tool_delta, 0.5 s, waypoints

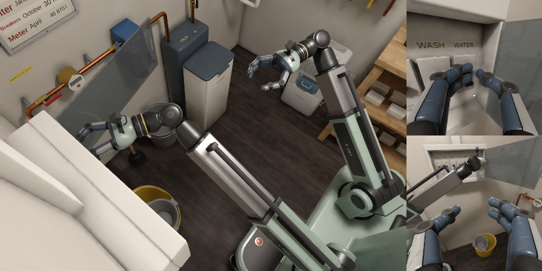R 181 668 560, -82 14 -55, -56 0 83, 50, tips 0 -34 145, 12 33 147, -12 33 147. L -306 614 300, -93 1 -37, -37 0 93, 4, tips 0 11 146, 12 -10 147, -12 -10 147. Camera 1951, 1 88 48, 100 -1 0

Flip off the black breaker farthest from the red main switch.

R500500500500500500501t500500500i500500500m500501500 L485500389500500500540t500523500i500479500m500479500
